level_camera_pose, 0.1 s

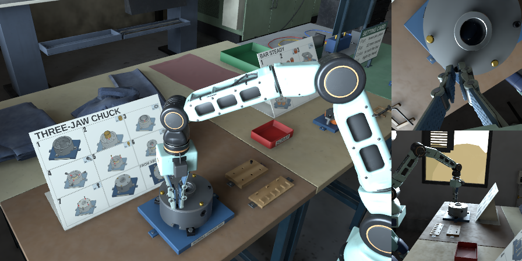R -35 681 678, 0 100 -1, 96 0 28, 8. Camera 805, 1 55 83, 100 -3 0
R491670420500600499596500528008

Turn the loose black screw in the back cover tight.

R491670420500600499597500526000
